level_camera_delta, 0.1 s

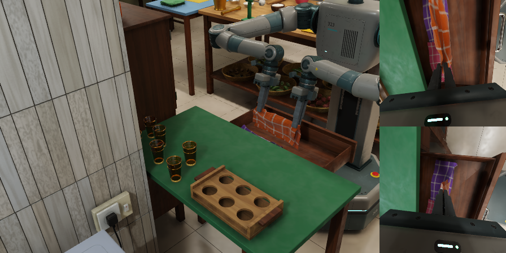R 267 856 1515, -22 96 -18, 73 29 62, 3. L 395 856 1363, -21 96 -19, 73 28 62, 9. Base. Camera 1648, -3 52 85, 100 7 0

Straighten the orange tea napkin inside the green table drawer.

R489511491504499494499 L490510491505501495496 B500500500
